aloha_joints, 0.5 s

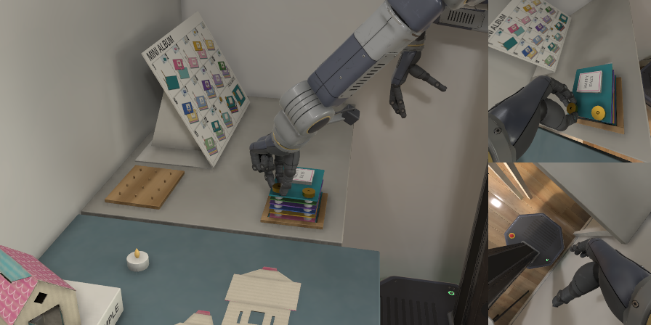R joints 2 -45 -4 142 2 -101 0, 102 -168 878, -65 4 -76, 76 7 -64, 96, tips 15 -12 123, 21 106 124, 4 106 125, -13 107 122, -28 104 102. L joints 71 99 -140 92 -10 28 76, 399 334 872, 1 -2 -100, -56 83 -2, 16, tips 15 -30 124, 24 -60 125, 6 -62 124, -10 -43 56, -22 -42 51. Torso joints 627. Base. Camera 273 1249 1401, 19 -87 -46, -98 -21 0
[1.246, 1.728, -2.448, 1.601, -0.173, 0.493, 1.319, 0.17, 0.015, -0.030, 0.124, 0.024, -0.060, 0.125, 0.006, -0.062, 0.124, -0.010, -0.043, 0.056, -0.022, -0.042, 0.051, 0.033, -0.782, -0.073, 2.484, 0.030, -1.758, -0.006, 1.00, 0.015, -0.012, 0.123, 0.021, 0.106, 0.124, 0.004, 0.106, 0.125, -0.013, 0.107, 0.122, -0.028, 0.104, 0.102, 0.627, 0.000, 0.000, 0.000]

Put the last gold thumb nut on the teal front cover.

[1.016, 1.552, -2.230, 1.179, -0.668, 1.304, 0.907, 0.01, 0.016, -0.045, 0.119, 0.023, -0.054, 0.123, 0.006, -0.055, 0.121, -0.011, -0.043, 0.055, -0.021, -0.041, 0.051, 0.033, -0.779, -0.075, 2.490, 0.028, -1.769, -0.004, 1.00, 0.015, -0.012, 0.123, 0.021, 0.106, 0.124, 0.004, 0.106, 0.125, -0.013, 0.107, 0.122, -0.028, 0.104, 0.102, 0.625, 0.000, 0.000, 0.000]
